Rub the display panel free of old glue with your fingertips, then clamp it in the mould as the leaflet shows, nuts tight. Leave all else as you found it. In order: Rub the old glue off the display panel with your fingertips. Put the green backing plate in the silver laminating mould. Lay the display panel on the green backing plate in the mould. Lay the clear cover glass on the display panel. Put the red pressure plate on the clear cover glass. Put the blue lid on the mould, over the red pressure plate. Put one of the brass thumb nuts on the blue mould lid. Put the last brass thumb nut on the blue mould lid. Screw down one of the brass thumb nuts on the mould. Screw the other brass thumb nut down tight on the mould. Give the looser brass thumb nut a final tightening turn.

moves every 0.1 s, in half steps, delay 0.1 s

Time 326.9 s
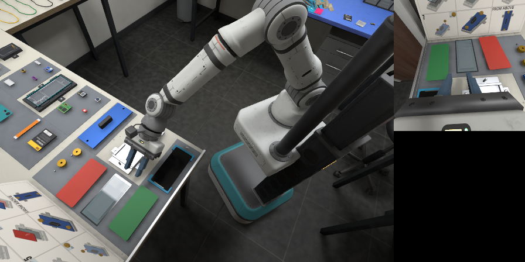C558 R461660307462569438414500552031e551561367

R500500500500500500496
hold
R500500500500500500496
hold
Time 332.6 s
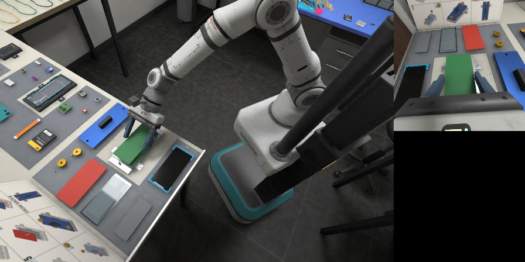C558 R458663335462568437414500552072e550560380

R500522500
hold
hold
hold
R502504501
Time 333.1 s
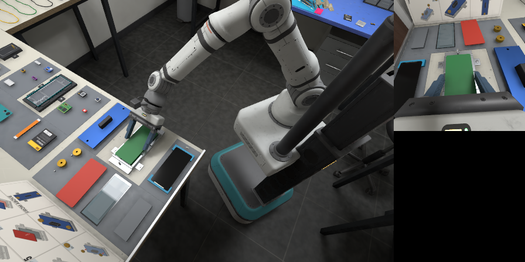C558 R458667336462568437414500552072e547562381

R502508501
R502510501
R502512501
R502514501
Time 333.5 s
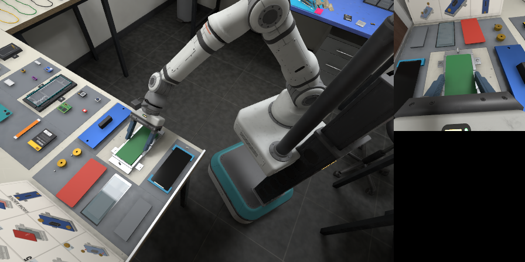C558 R458668336462568437414500552072e547563381

R500514500
R499510497
R499508496
R497508495
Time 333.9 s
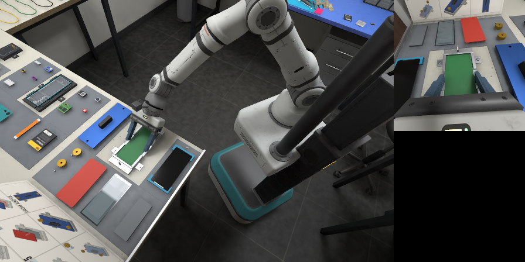C558 R458670336462568437414500552072e545564381

R497504495
R497506495
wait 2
R498500499500500500500
hold
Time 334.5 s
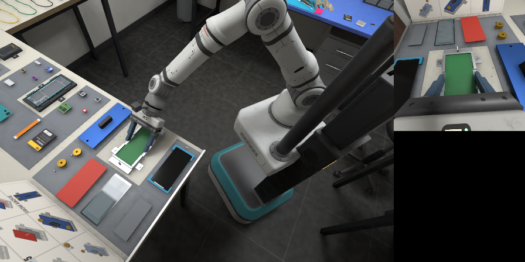C558 R458670336462568437414500552072e545564380

hold
hold
R500500500
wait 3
R500500500500500500516
hold
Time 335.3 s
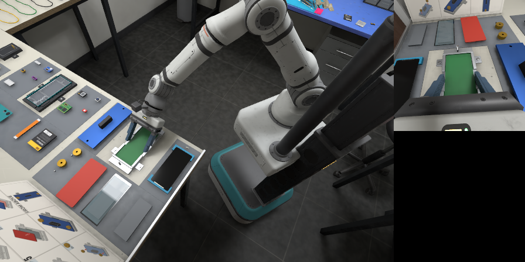C558 R458670336462568437414500552072e545564380

hold
hold
hold
hold
R503496497
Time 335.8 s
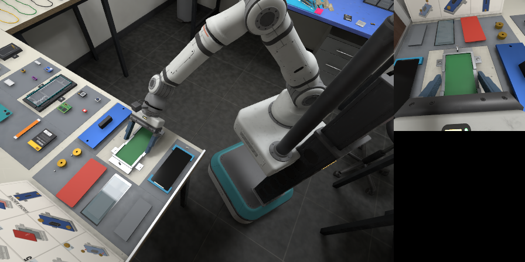C558 R458670336462568437414500552088e545564380

R512482489
R526470479
R553476464
R576492453503500499500
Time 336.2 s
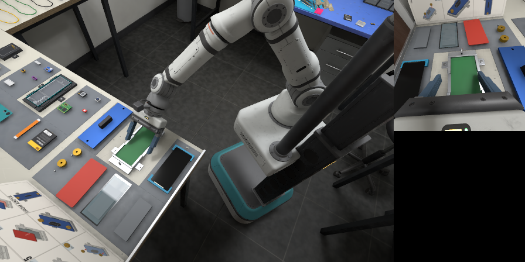C558 R461666333462568437414500552088e548562379

R589500444
R588500446
R588500448
R580500452
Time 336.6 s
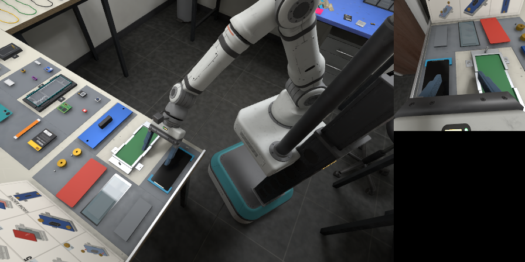C558 R478666322462569438415500552088e558555375

R565500462501500498500
R544500474
R521500488
hold
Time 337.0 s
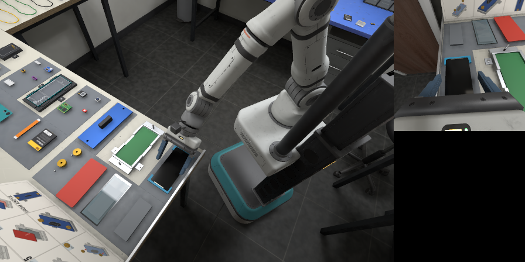C558 R490666315462569438415500552088e565551371

hold
R500502500500500500496
R500510500
R501520498502498501500
